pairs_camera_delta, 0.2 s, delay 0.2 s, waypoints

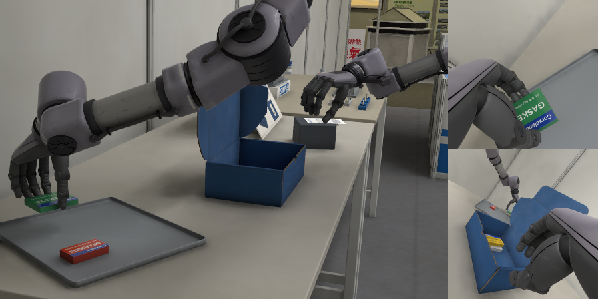R 241 -88 1510, -43 90 -9, -68 -38 -63, 31, tips 15 24 125, 23 70 126, 5 69 126, -13 69 122, -33 71 110. L -308 83 1083, 2 95 31, 69 21 -69, 52, tips 15 -12 124, 23 -79 125, 5 -79 125, -14 -79 121, -34 -74 109. Base. Camera 1242, 3 -97 -24

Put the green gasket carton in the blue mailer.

R: position x=+1 y=+0 z=+0 rotation rx=+0.0 ry=+0.0 rz=-0.1 thumb thumb_x=+0 thumb_y=+0 thumb_z=+0 index index_x=+0 index_y=+0 index_z=+0 middle middle_x=+0 middle_y=-1 middle_z=+0 ring ring_x=+0 ring_y=+0 ring_z=+0 little little_x=+0 little_y=+1 little_z=-1 | L: position x=+91 y=-21 z=+15 rotation rx=-1.2 ry=+16.6 rz=+5.7 grip=-14 thumb thumb_x=+2 thumb_y=-20 thumb_z=-3 index index_x=-1 index_y=+13 index_z=-2 middle middle_x=+0 middle_y=+6 middle_z=-1 ring ring_x=+0 ring_y=+3 ring_z=+0 little little_x=+1 little_y=+0 little_z=+0 | base forward=+0 left=-1 turn_left=+0.1
